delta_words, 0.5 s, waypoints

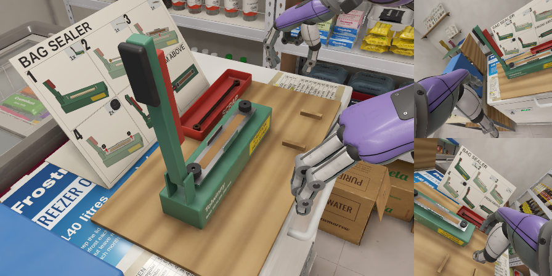R 143 368 636, -1 100 0, -85 -1 53, 50, tips 15 14 124, 24 79 125, 6 79 125, -10 40 66. L 139 282 239, 0 100 0, 99 0 -14, 96, tips 15 12 123, 21 -106 124, 4 -106 125, -13 -107 122. Camera 556, -4 66 75, 100 6 0

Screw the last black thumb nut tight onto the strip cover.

R right 29 up 13 away 3 ccw 2 open 1t500500500i500500500m500500500r500500500 L right 0 tipaway 0
